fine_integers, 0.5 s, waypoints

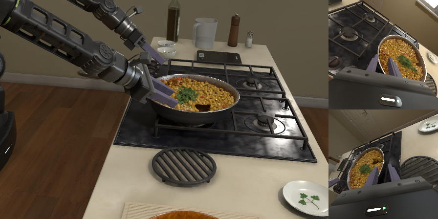R 637 139 169, 69 48 -54, 33 -88 -35, 33. L 578 466 164, 75 5 -65, 25 -94 22, 33. Camera 676 -875 624, -5 90 -44, 100 8 6
63674,13862,16872,-24006,-2172,-11380,3347,57806,46588,16401,27329,4986,12633,3286

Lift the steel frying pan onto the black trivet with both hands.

69763,17589,15351,-24571,1021,-12386,3347,61277,50576,15252,25108,7667,14315,3286
